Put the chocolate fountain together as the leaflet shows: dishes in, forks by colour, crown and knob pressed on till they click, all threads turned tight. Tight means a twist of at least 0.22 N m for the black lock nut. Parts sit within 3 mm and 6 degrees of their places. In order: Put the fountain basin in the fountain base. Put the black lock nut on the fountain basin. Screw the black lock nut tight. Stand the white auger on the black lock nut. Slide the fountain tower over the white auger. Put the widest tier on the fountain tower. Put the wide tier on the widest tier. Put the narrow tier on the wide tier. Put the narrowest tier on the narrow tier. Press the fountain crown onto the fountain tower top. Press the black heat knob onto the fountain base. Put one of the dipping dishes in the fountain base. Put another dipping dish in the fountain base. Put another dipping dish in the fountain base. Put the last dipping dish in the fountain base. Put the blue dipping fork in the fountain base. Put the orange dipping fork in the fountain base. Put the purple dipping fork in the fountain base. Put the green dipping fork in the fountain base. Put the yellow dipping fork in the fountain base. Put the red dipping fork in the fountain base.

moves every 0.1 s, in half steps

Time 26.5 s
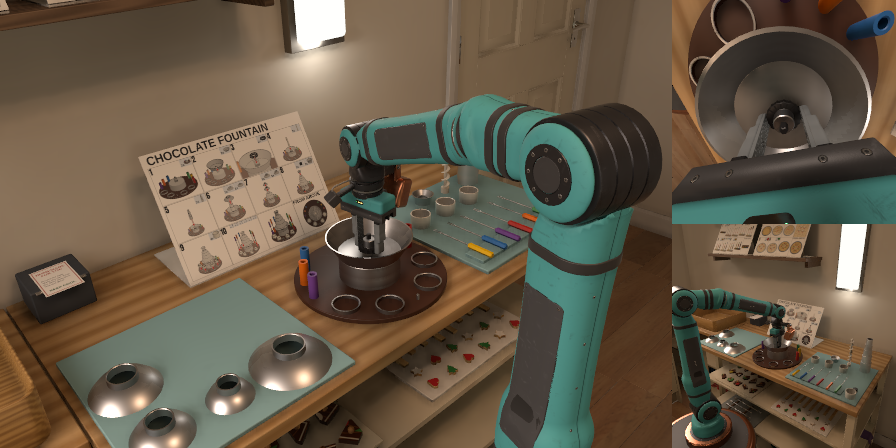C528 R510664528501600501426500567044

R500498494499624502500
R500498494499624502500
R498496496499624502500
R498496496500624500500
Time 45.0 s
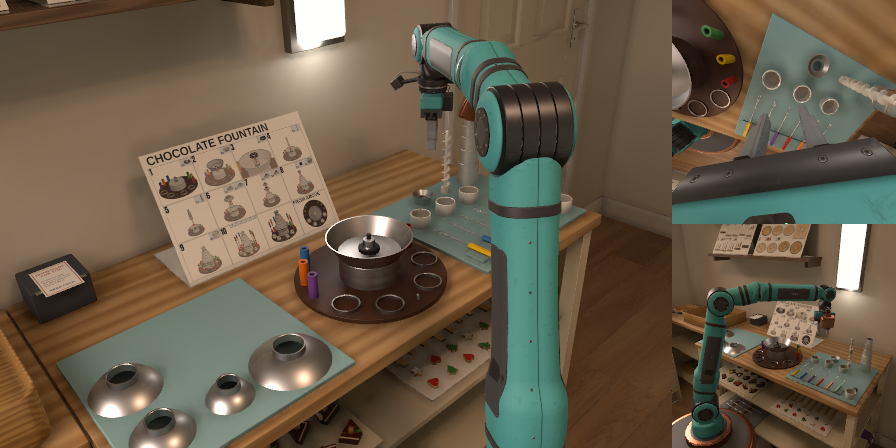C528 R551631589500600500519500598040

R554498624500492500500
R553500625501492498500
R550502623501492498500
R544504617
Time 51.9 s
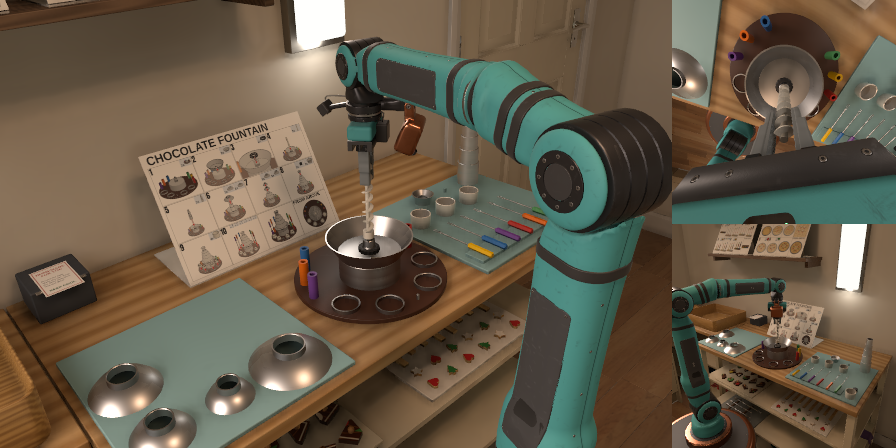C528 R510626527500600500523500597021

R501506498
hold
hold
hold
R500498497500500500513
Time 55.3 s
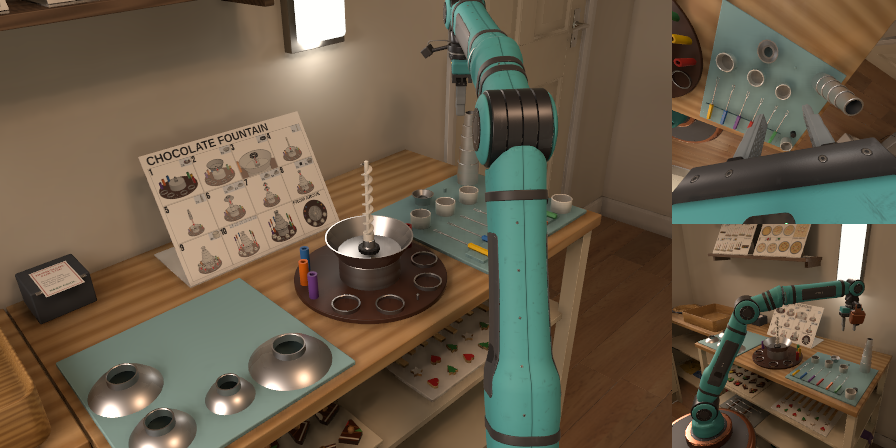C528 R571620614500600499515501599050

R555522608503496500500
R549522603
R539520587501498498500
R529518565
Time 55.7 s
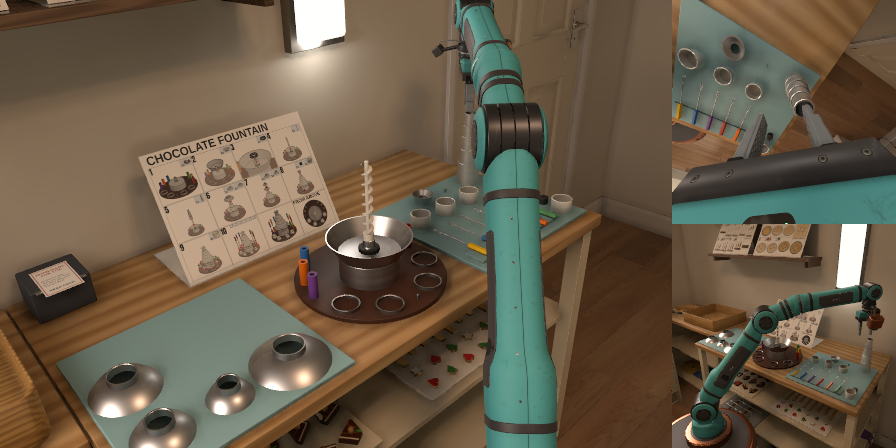C528 R581625636500600500512500599050

R518514540
hold
hold
hold
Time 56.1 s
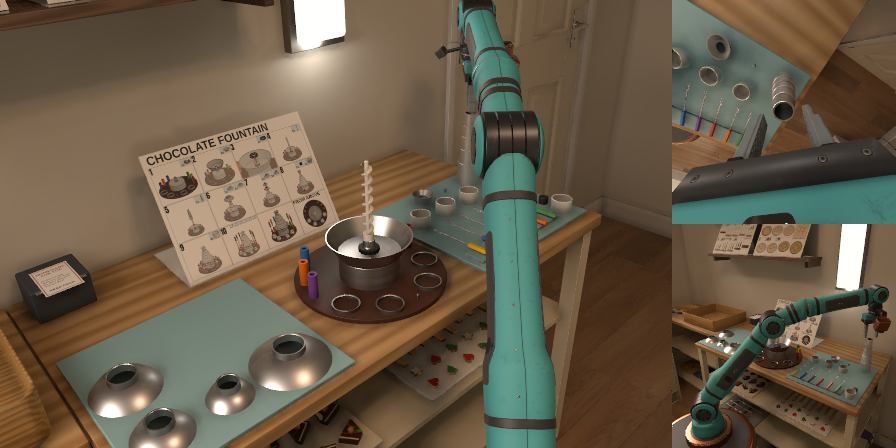C528 R583628641500600500513500599050

hold
hold
R501508498
R501520498
R500534497
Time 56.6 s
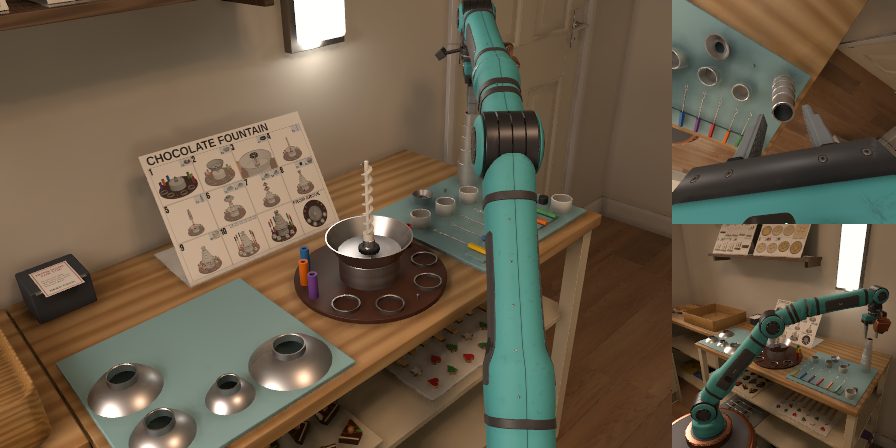C528 R583629641500600500513500599050

R500540497
R500536497
R500530497
R500518497
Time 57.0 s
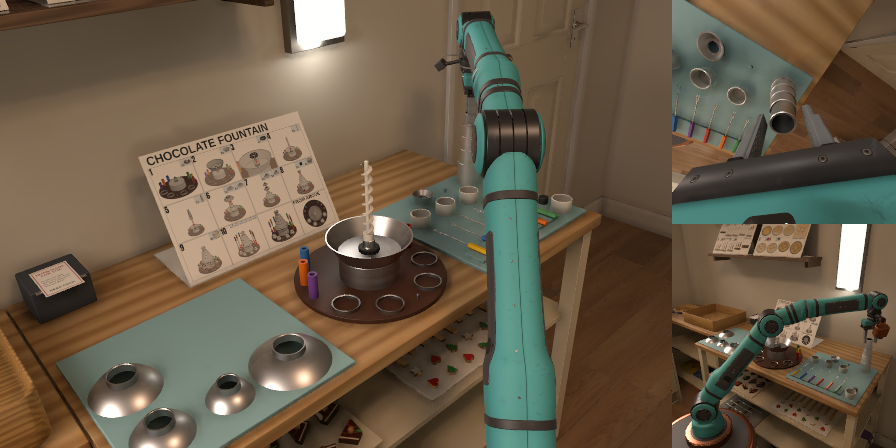C528 R583636641500600500513500599050

hold
hold
hold
R501498496500500500472
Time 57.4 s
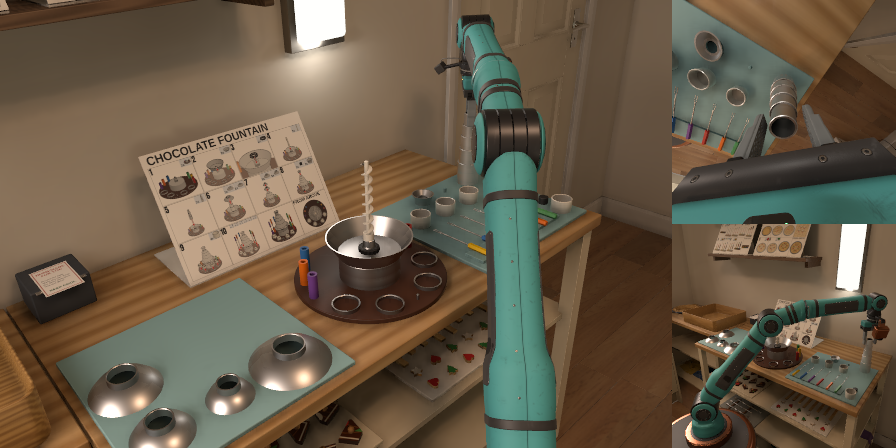C528 R583638641500600500513500599050

hold
hold
hold
R501486498
R500466497
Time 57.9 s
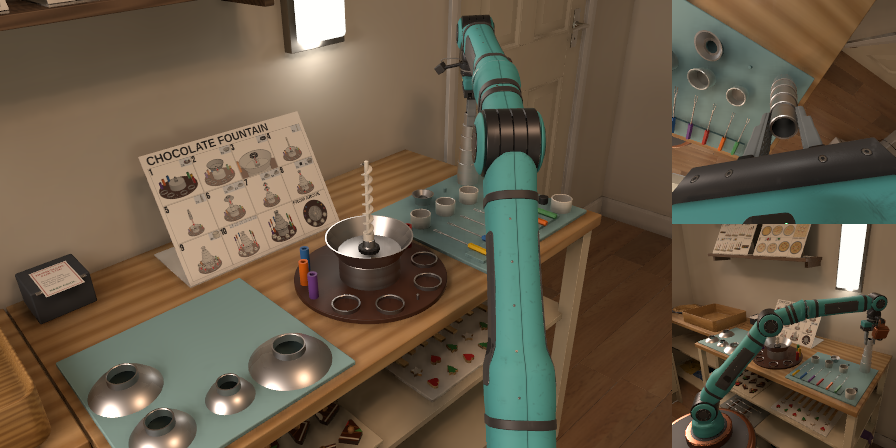C528 R583638641500600500513500599033

R493440486
R479418466
R465408443
R454408425
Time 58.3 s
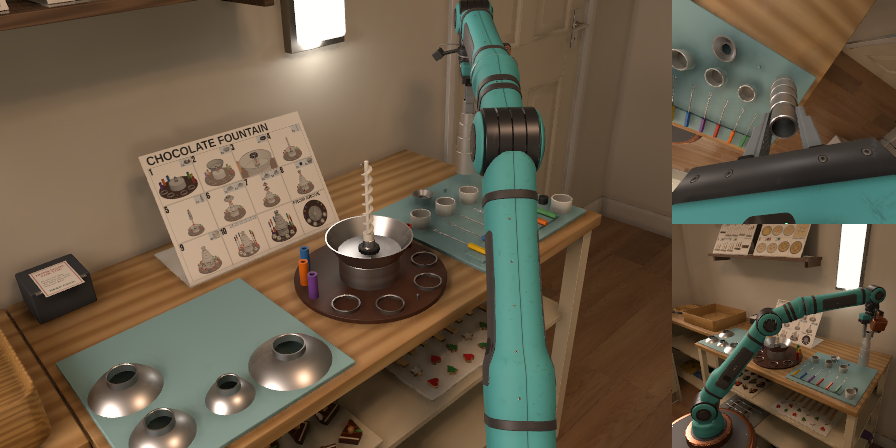C528 R580626637500600500513500599033

R448414413
R442422408
R441426404
R441430404
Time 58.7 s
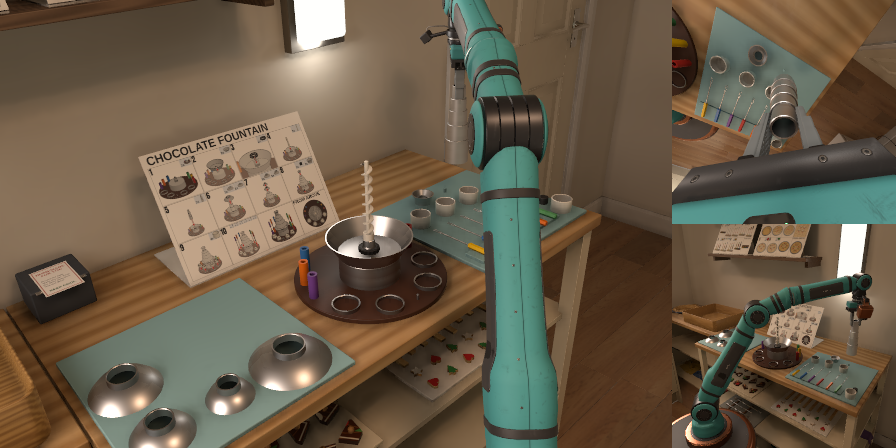C528 R571614623500600500513500599033

R439432402
R438434401
R439436399
R439436399
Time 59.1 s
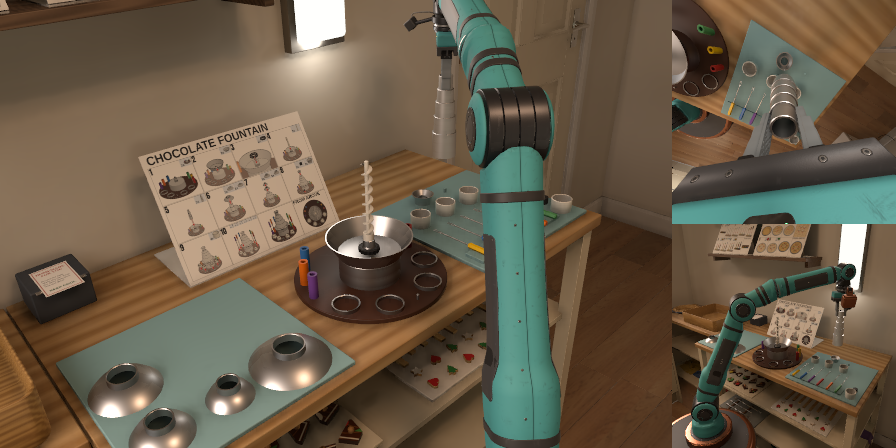C528 R559601604500600500513500599033

R439438399
R436440400
R437442398
R437442398
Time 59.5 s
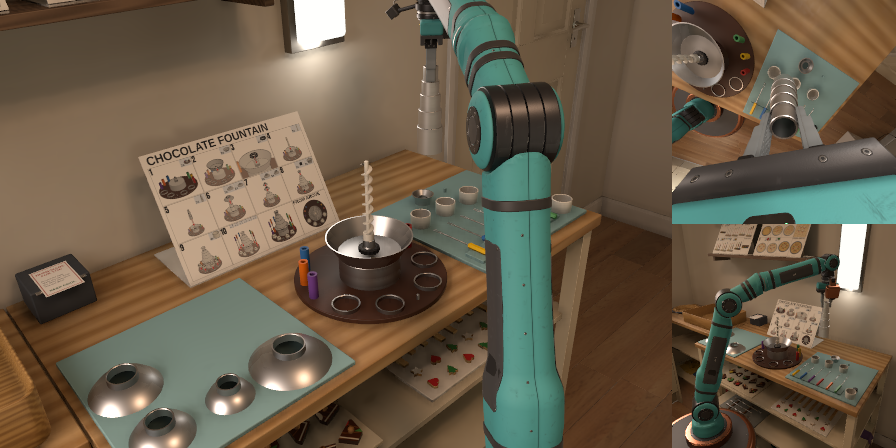C528 R549592588500600500513500599033

R436442397
R436444397
R436444397
R436446397
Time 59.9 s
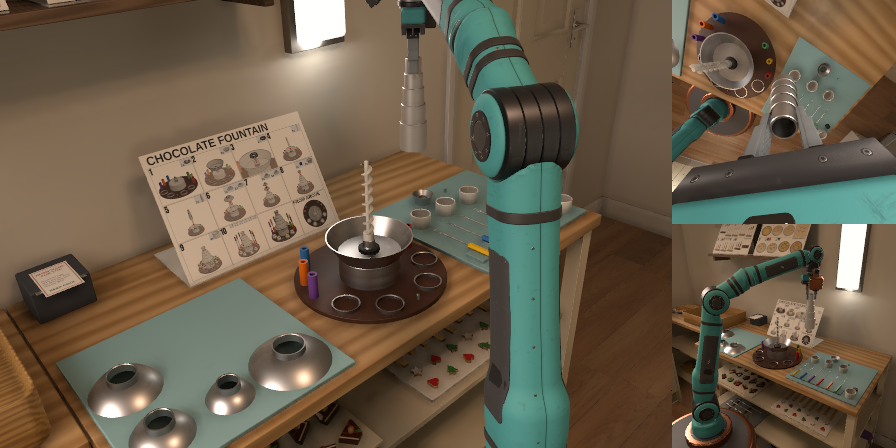C528 R537583570500600500513500599033

R436448397
R434450396
R434452396
R433454394
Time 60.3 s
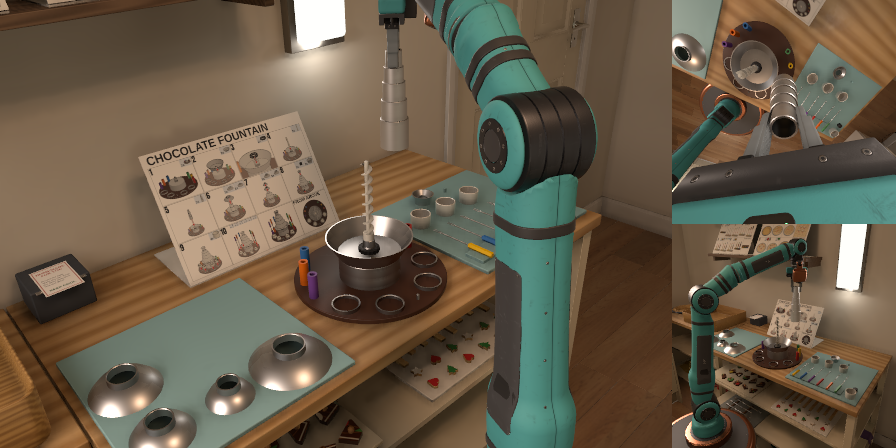C528 R524573550500600500513500599033

R434460396
R436468400
R447482414
R461500438
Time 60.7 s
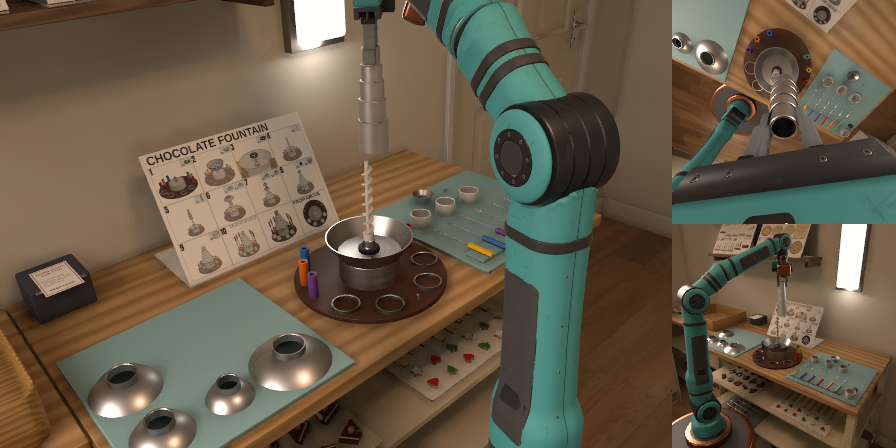C528 R513568532500600500513500599033

R477510462
hold
hold
R500496497
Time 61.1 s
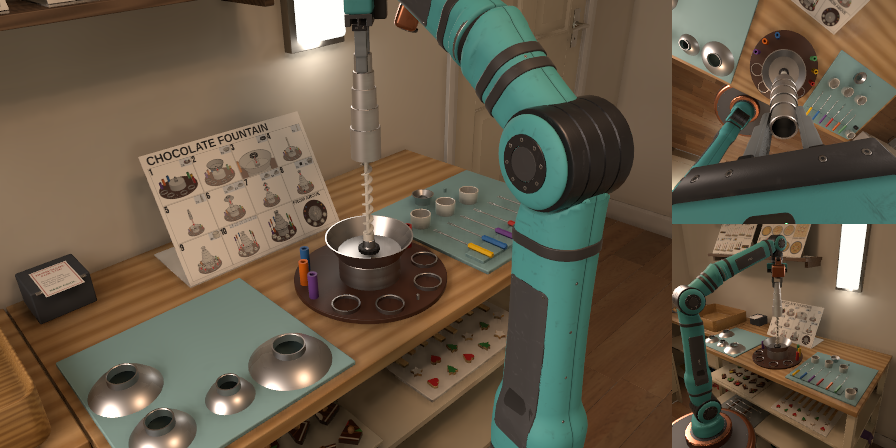C528 R510570528500600500513500599033

hold
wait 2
R503508497
R503522497
R501536496
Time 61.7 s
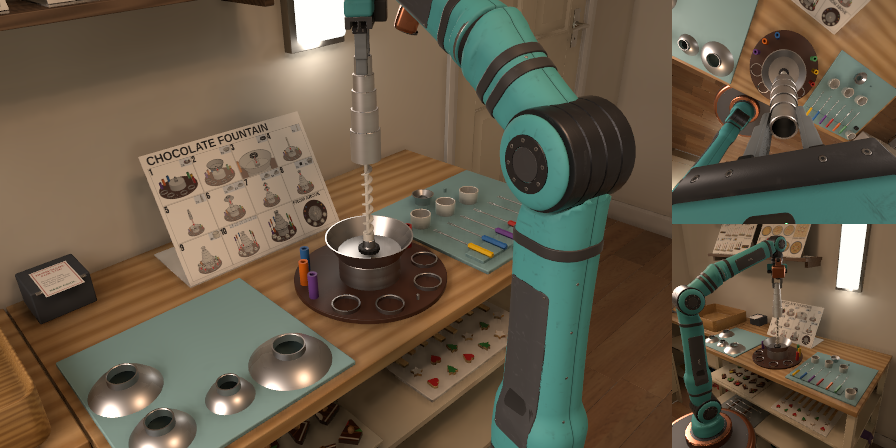C528 R510571528500600500513500599033

R500548497
R500568497
R500586497
R501598496
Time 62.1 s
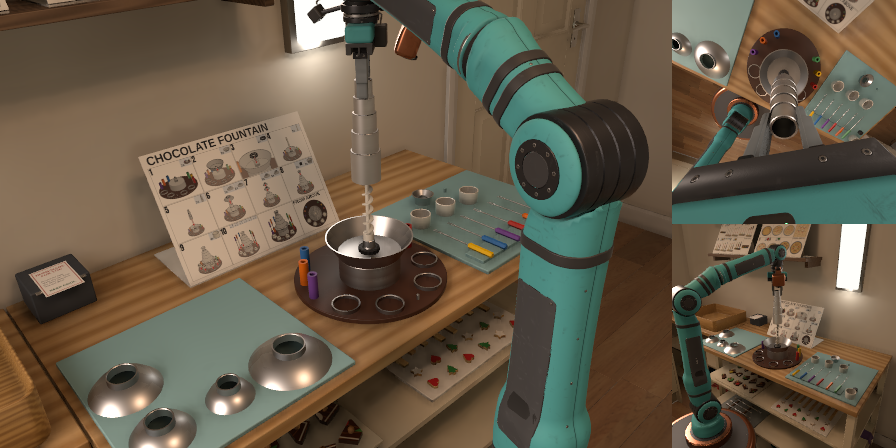C528 R510584528500600500513500599033

R501602496
R503602497
R503600497
R503592497
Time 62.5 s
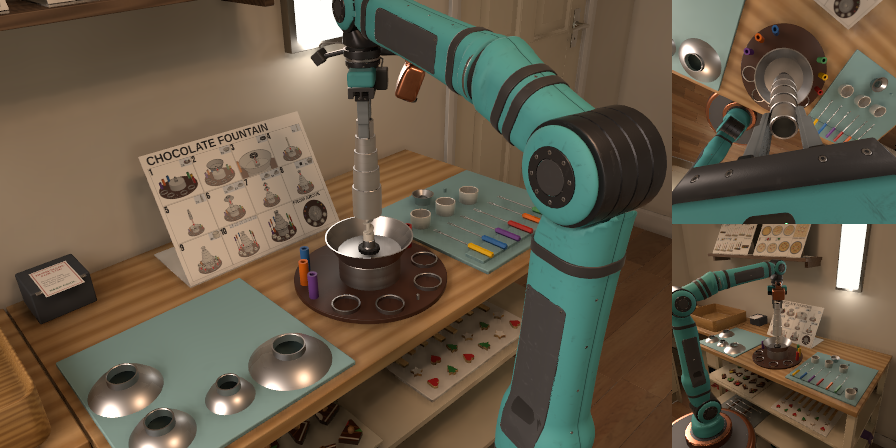C528 R510601528500600500513500599033

R500580497
R500560497
R501542496
R503532497
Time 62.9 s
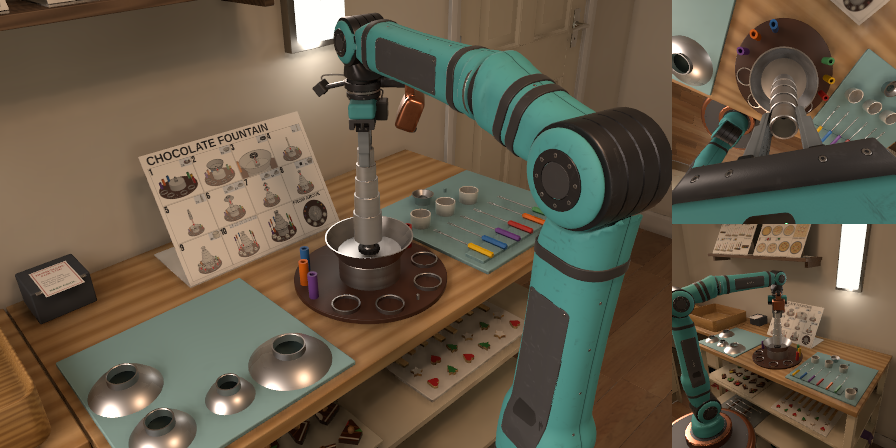C528 R510616527500600500513500599033

R503526497
R501518498
hold
hold
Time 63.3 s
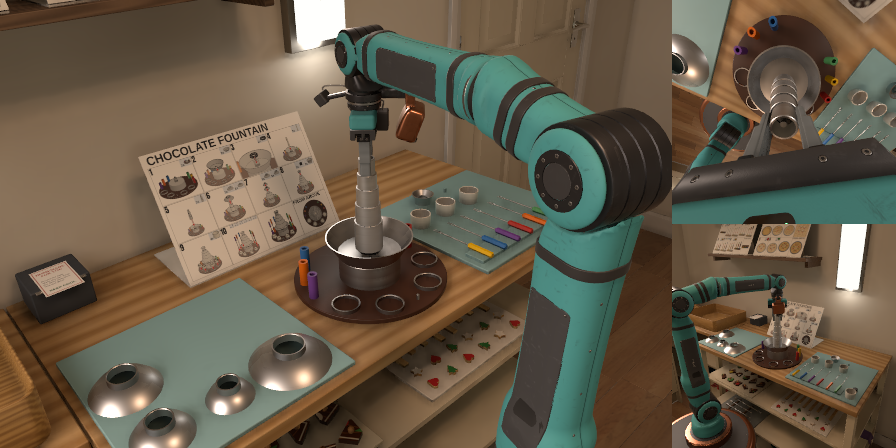C528 R510620527500600500513500599033

hold
R500498497502500501511
hold
hold
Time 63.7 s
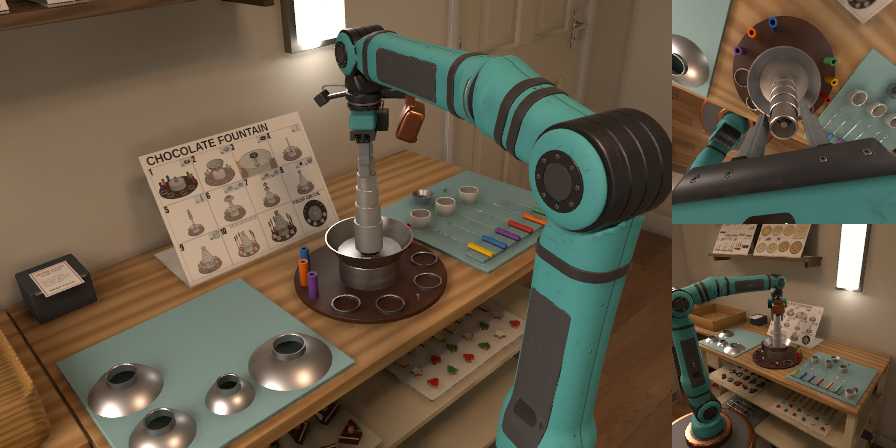C528 R510620527500600500513500599044

hold
R501486498
R501464498
R498444493500498500500
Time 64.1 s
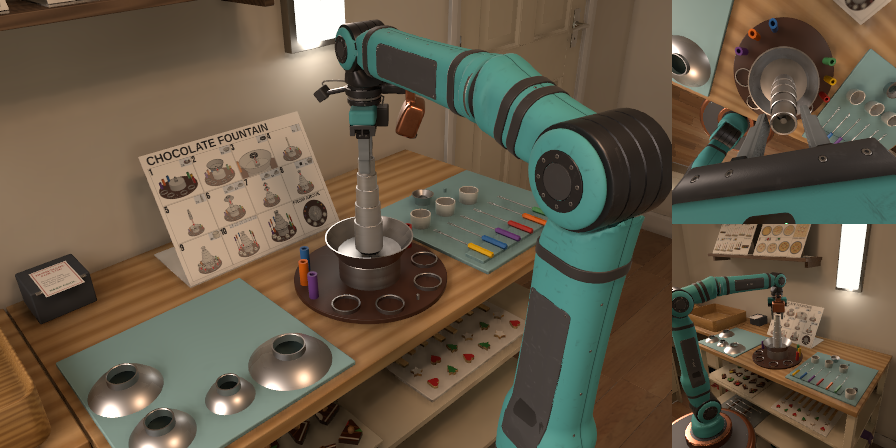C528 R510617528500600501513500599044

R495432485500496503500
R482444463500494506500
R467472434501490511500
R451506410501488517532
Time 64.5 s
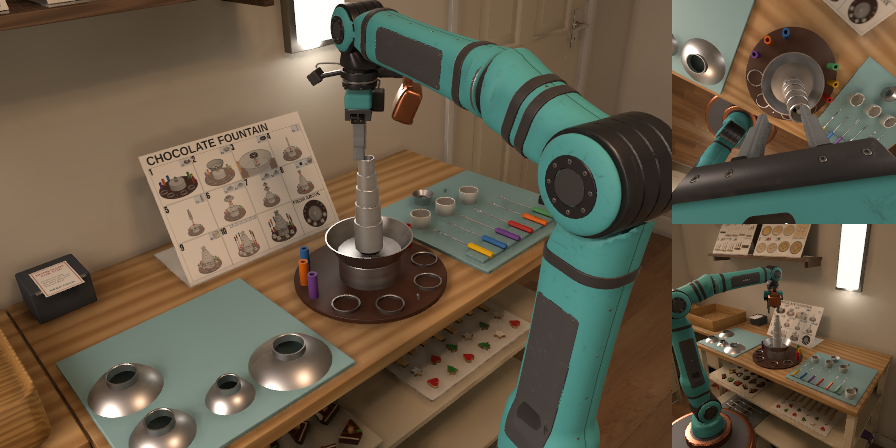C528 R506609520495600501508500600046

R441532394501484520500
R440548390499482523500
R440558390499478526500
R441564394498478527500
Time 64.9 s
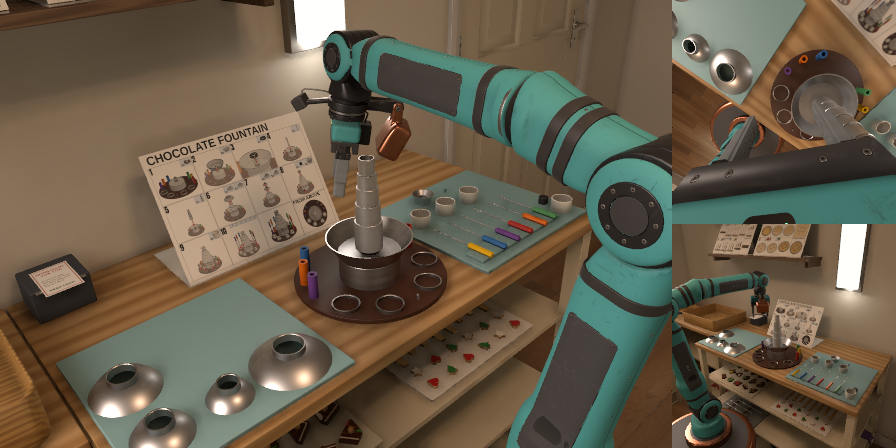C528 R495618501482598500496500600076

R441568394498478527500
R443574398496478529500
R445578399496476529500
R448582402495476527500
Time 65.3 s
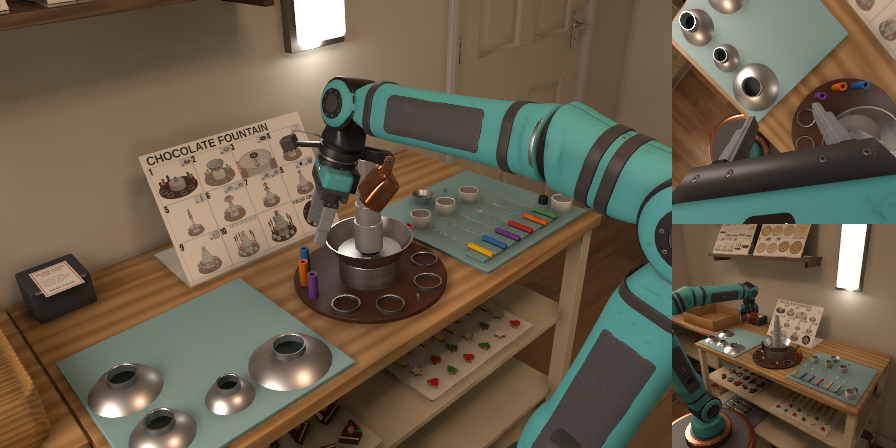C528 R485629485468595495484500599076

R449584403493476526500
R452590408493478526500
R457598415492480525500
R463602426493482523500
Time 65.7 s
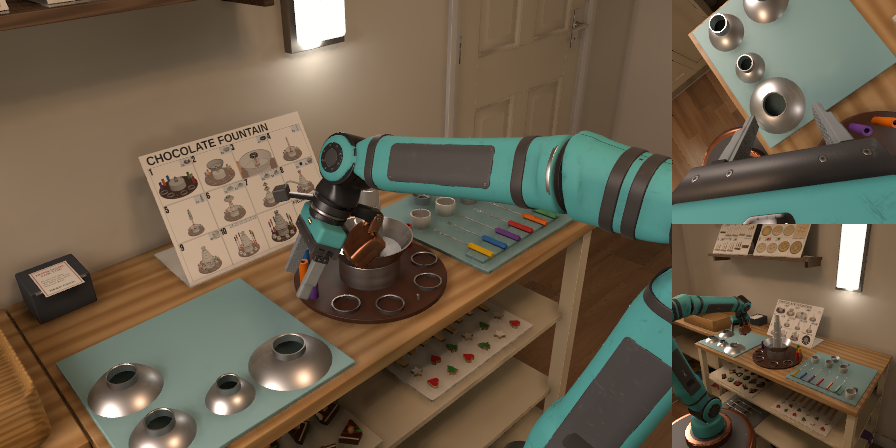C528 R475648467454587485469500595076

R470606440493484520500
R479596458494486516500
R488578474495490512500
R496550489
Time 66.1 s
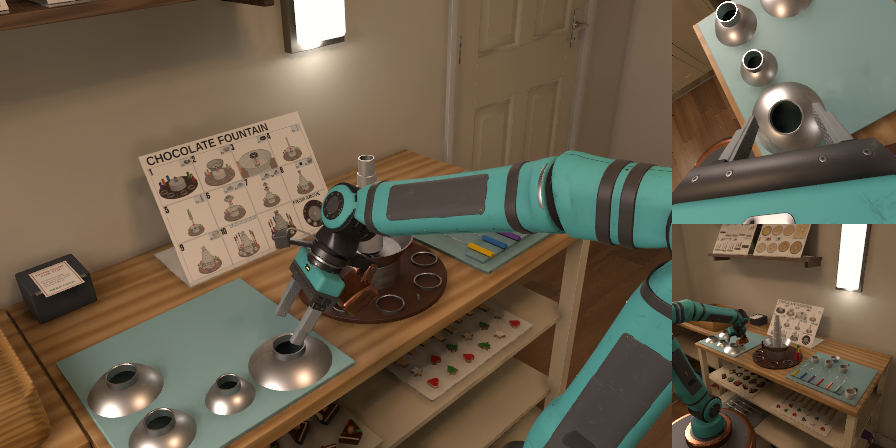C528 R471663460448583479462500592076

R501524496
R501508498
hold
hold
hold
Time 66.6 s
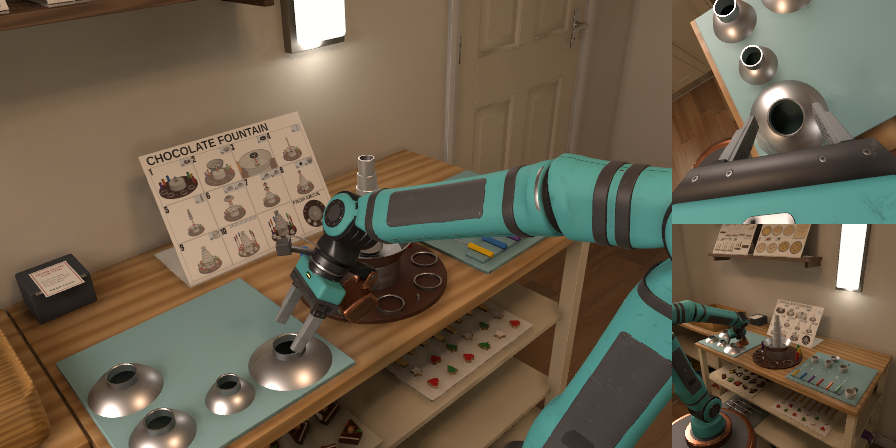C528 R471666460447582478461500592076

R501508498
R501520498
R501528498
R503526500
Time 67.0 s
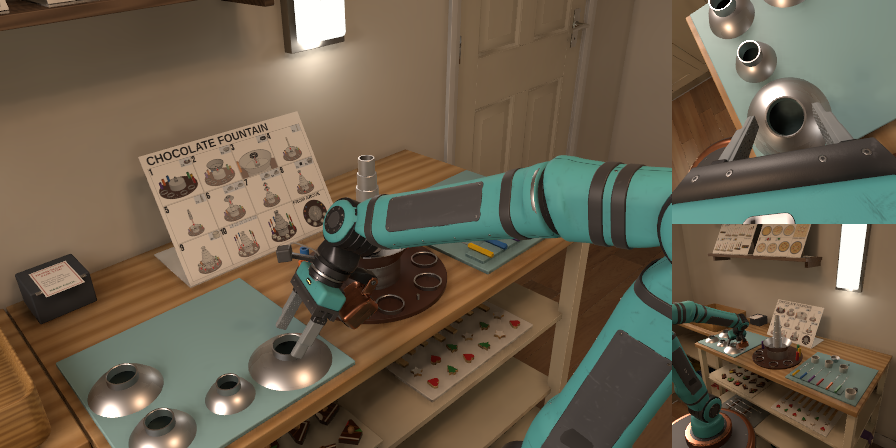C528 R471669459447582478461500592076

R503518500
R503510500
R501504498
hold
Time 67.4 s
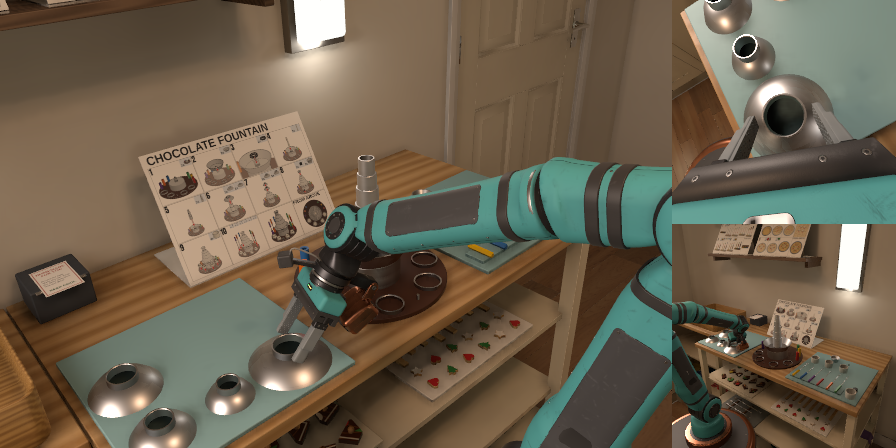C528 R471672460447582478461500592076

hold
R501498498500500500473
hold
hold
hold
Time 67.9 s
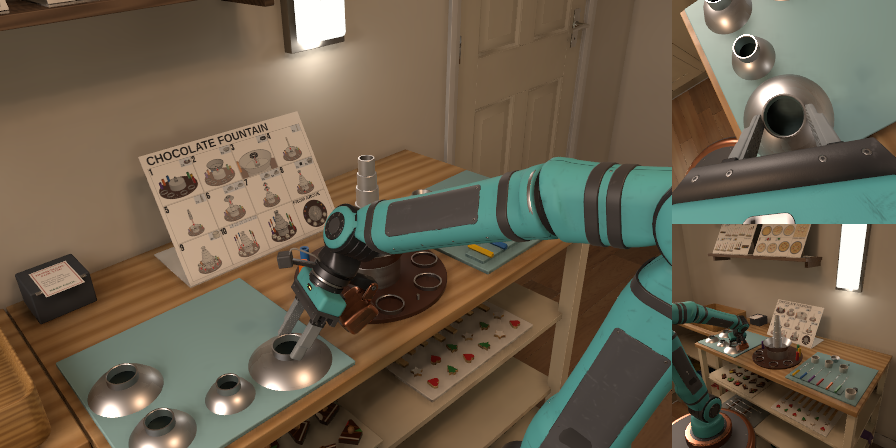C528 R471672460447582478461500592059

R501488498
R501468498
R506438505
R511410515
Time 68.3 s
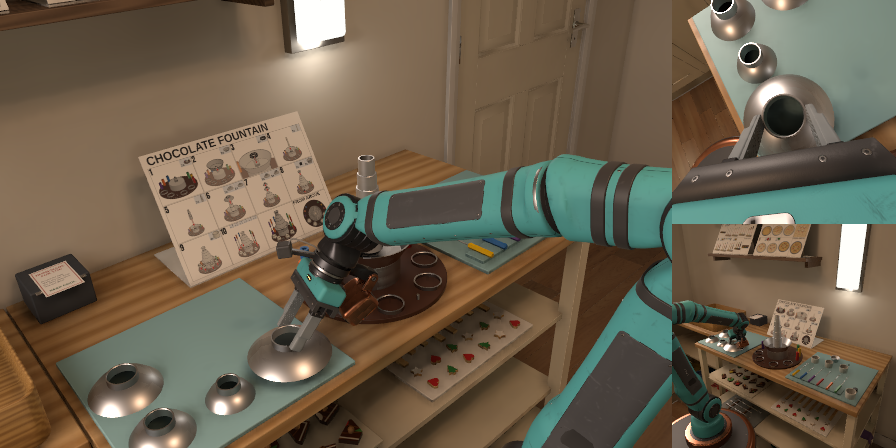C528 R472666460447582478461500592059

R518392529
R523384538
R528384548
R531386553
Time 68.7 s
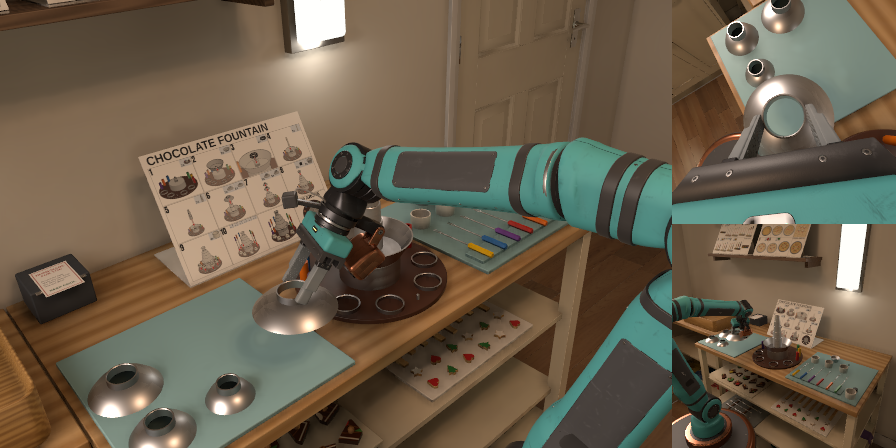C528 R476646467447582478461500592059

R532390557
R536392560
R537396564
R539398568
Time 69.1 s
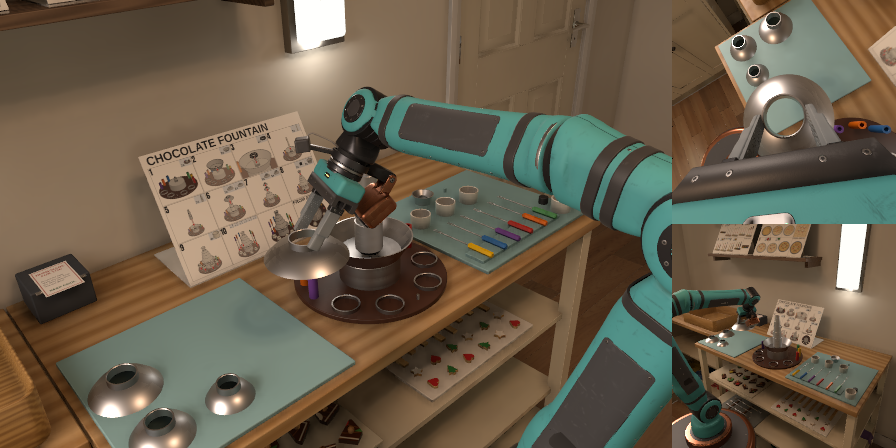C528 R481629477447582478461500592059

R542404574
R545406576
R547412580
R549416584
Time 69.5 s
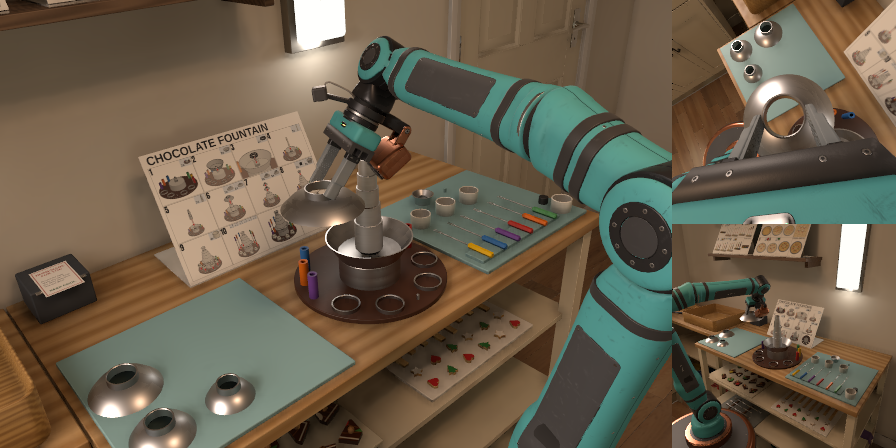C528 R489612490447582478461500592059

R550424589
R554432594
R557444599
R560456602
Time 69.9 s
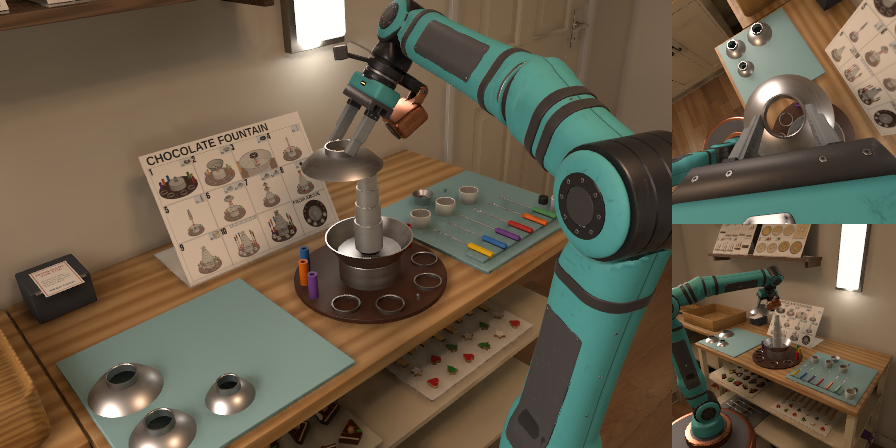C528 R500598509447582478461500592059

R560478602
R557502597
R545524579
R531534550
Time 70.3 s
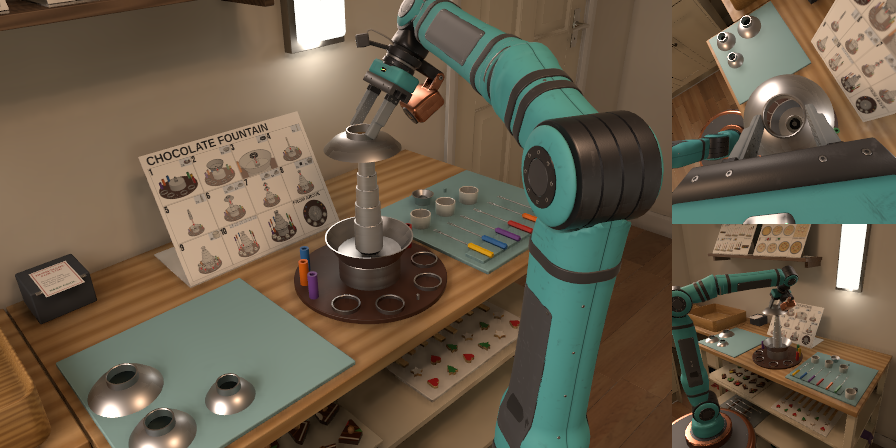C528 R509599525447582478461500592059

R516532524
R505518507500500500500
R502506501
hold
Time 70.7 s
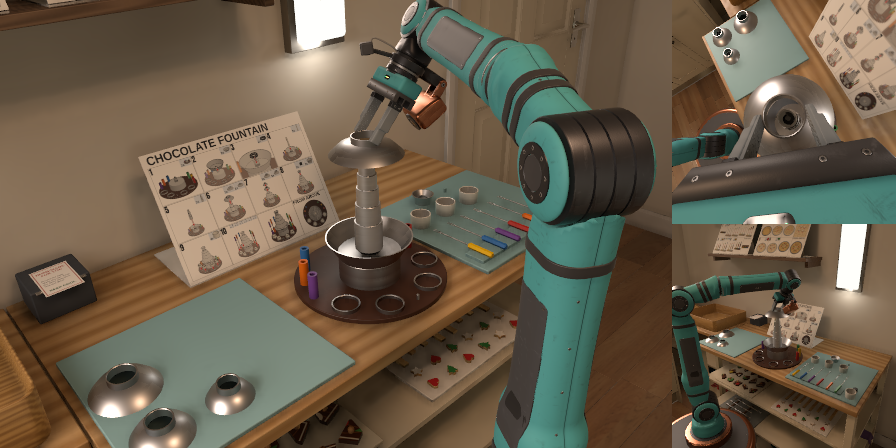C528 R510603528447582478461500592059

hold
hold
R501516496
R501538496
R500566497
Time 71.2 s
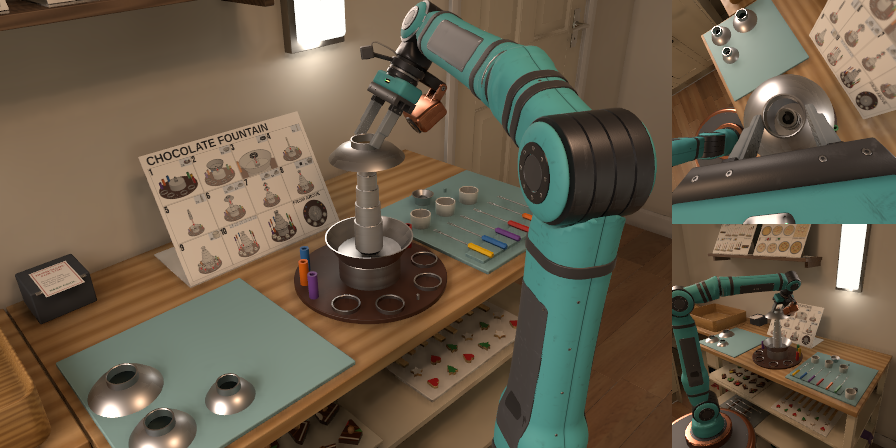C528 R510606527447582478461500592059

R500584497
R500596497
R501598496
R503590497
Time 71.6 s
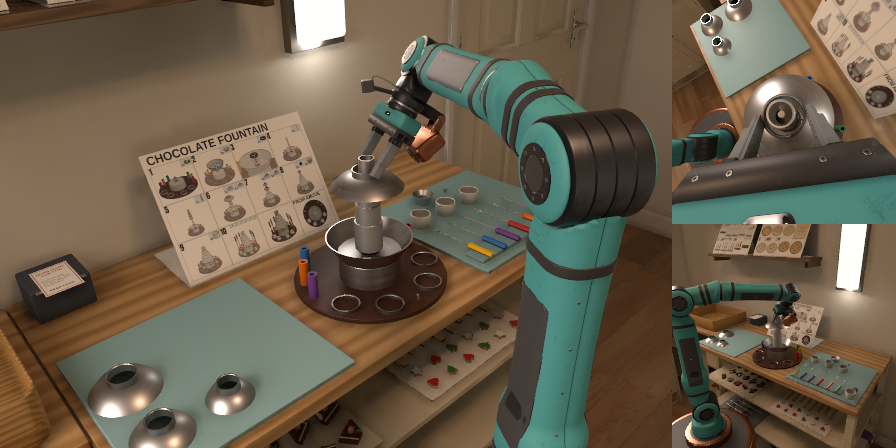C528 R510622527447582477461500592059

R503578497
R501558498
R500544497
R500542497
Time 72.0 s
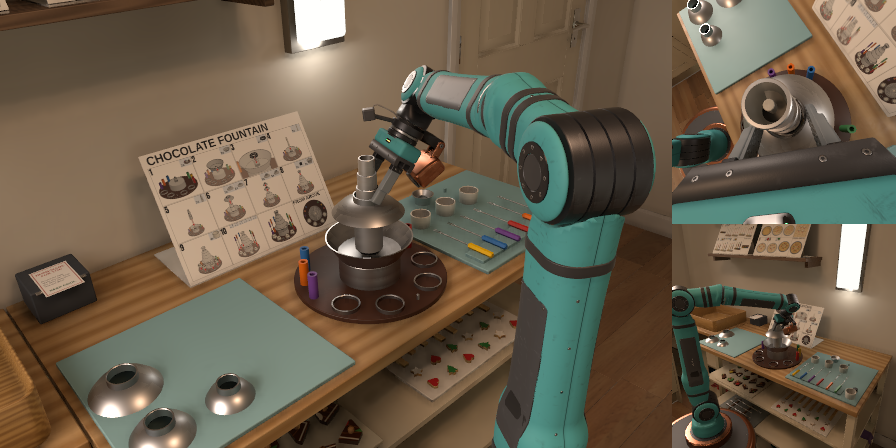C528 R510634527447582477461500592059

R500546497
R501546498
R501538498
R503524497
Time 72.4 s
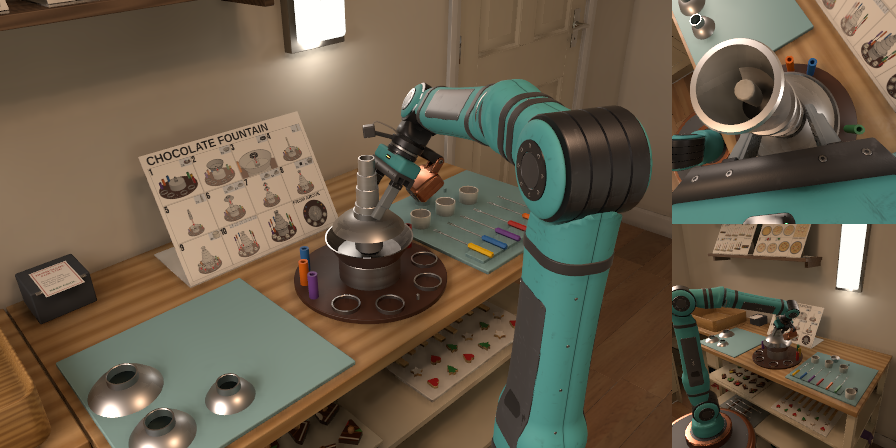C528 R510643528447582478461500592059

hold
hold
hold
R500498497500500500512
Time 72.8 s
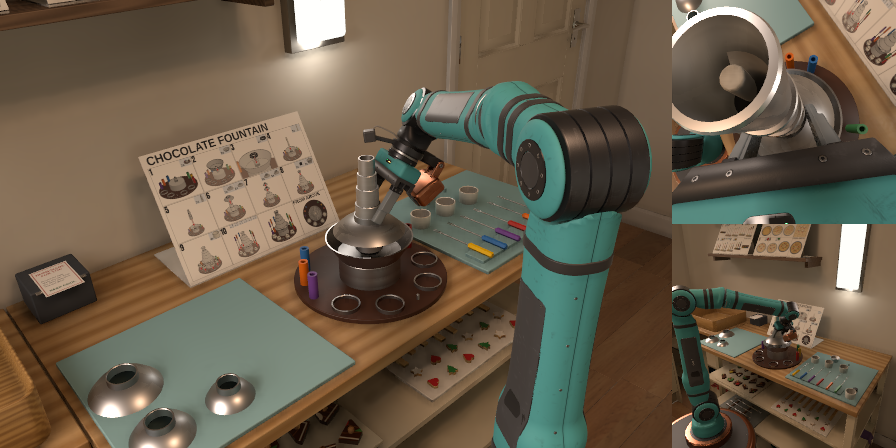C528 R510645527447582478461500592059

hold
hold
hold
R506488500
R513470503
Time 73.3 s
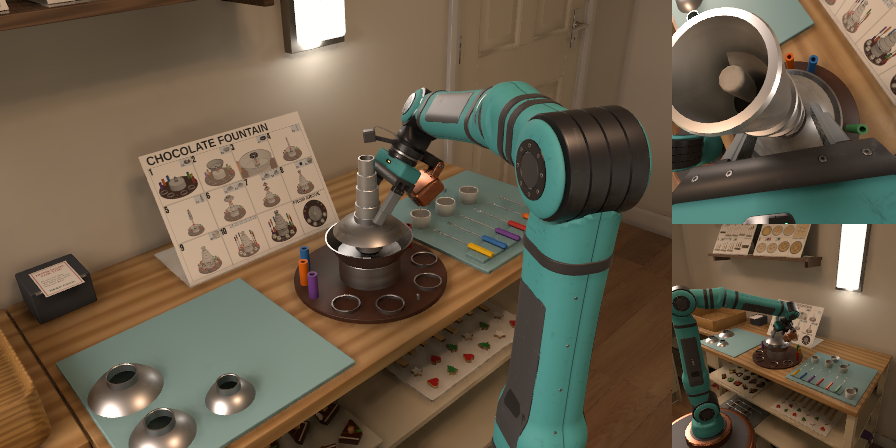C528 R510645527447582478461500592071

R519442506
R517416504
R508396499
R498382493
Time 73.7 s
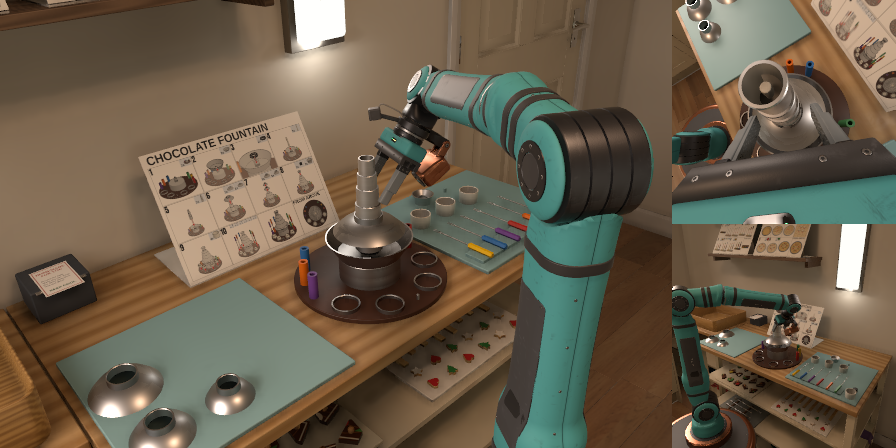C528 R513634529447582478462500592071

R486374485
R477374478
R464380469
R450388460
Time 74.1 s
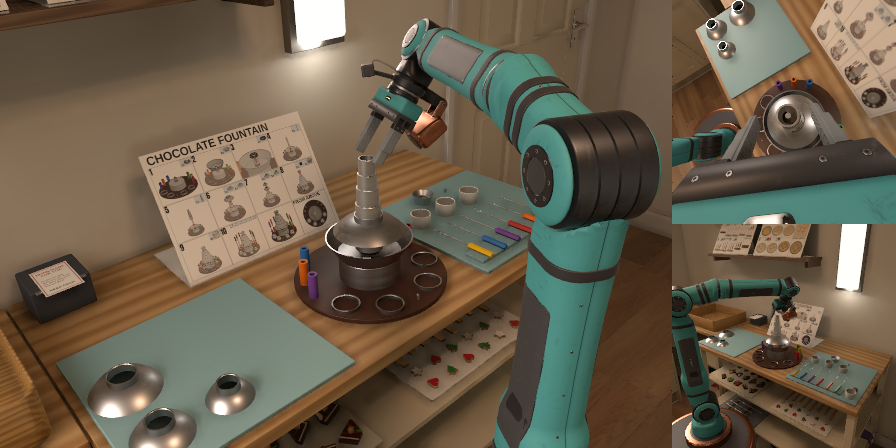C528 R509610526447582478462500592071

R435402447
R422418438
R411442428
R402464423
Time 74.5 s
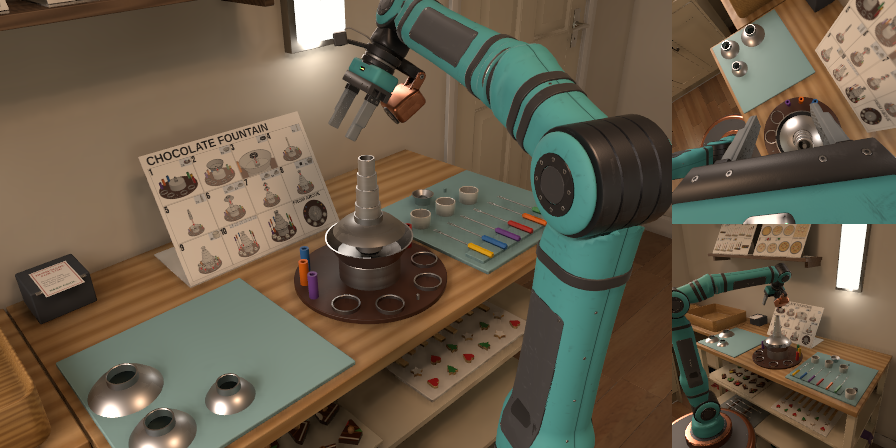C528 R496595516448582478461500592071

R399486421
R398502419
R399518421
R401530422
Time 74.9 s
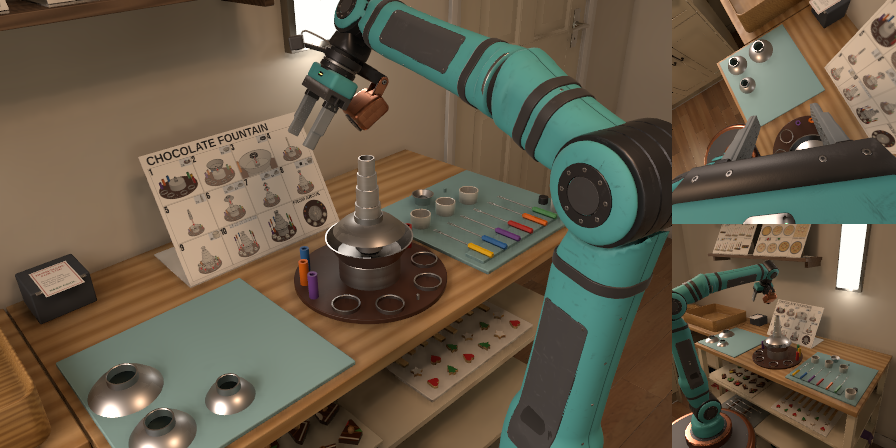C528 R478594502448582478461500592071

R402540423
R404548425
R407554427
R410560430
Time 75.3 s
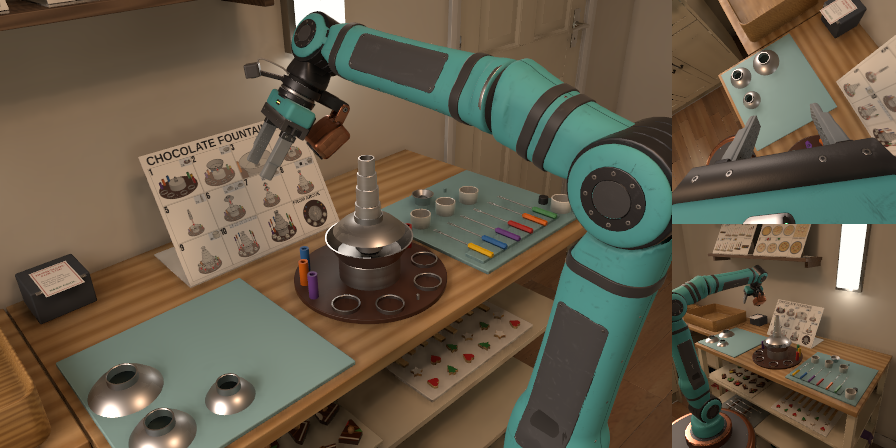C528 R463601490447582478461500592071

R411564431
R413570433
R414574434
R416576435
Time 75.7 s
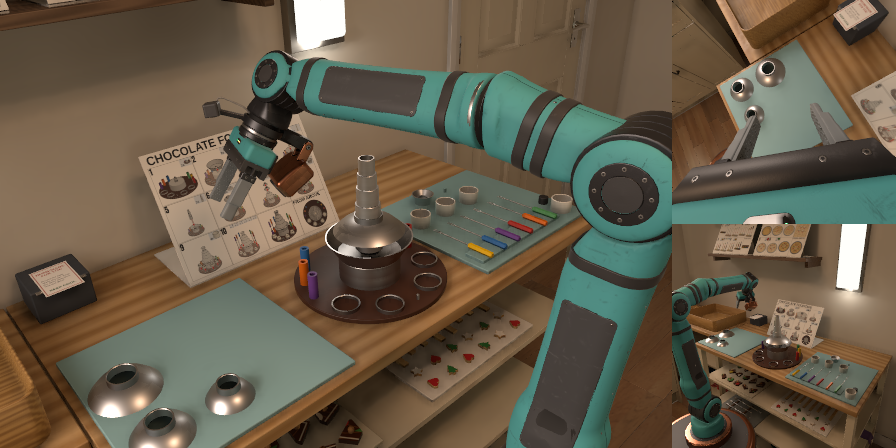C528 R444614477447582478461500592071

R417580436
R420582439
R423584439
R425586440
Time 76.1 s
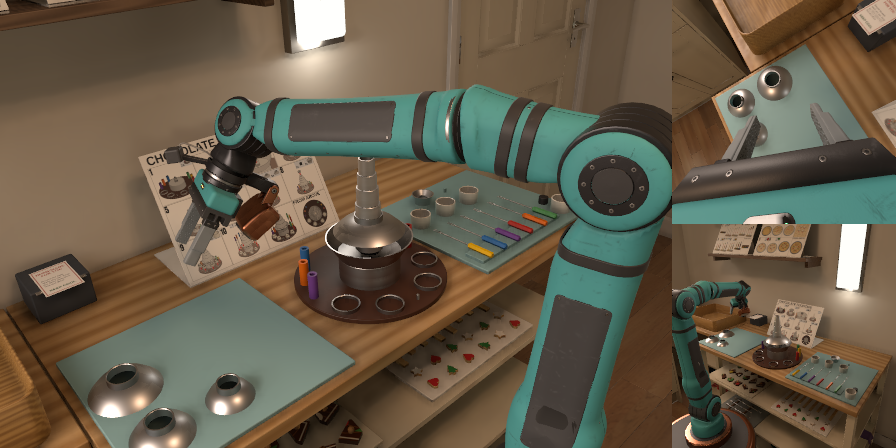C528 R430629466447582478461500592071

R425588440
R426592442
R429594444
R431596445
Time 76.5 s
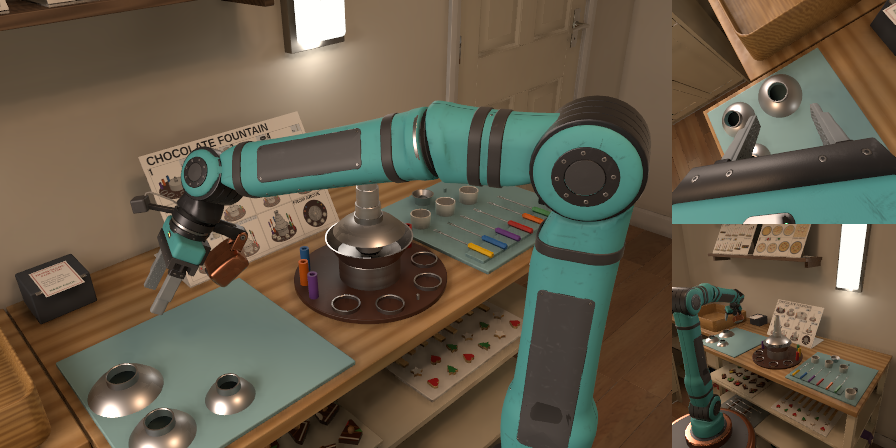C528 R416645456447582478461500592071

R434596448
R438592452
R451582462
R465564473
